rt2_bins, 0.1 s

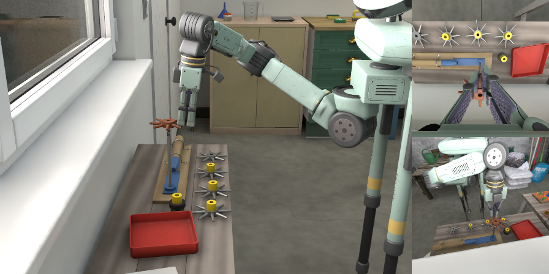R 693 152 227, 12 1 -99, -8 100 0, 6. Base. Camera 521 1411 644, 9 -93 -35, -100 -9 0

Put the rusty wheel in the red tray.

0 128 136 128 128 128 137 254 128 128 128
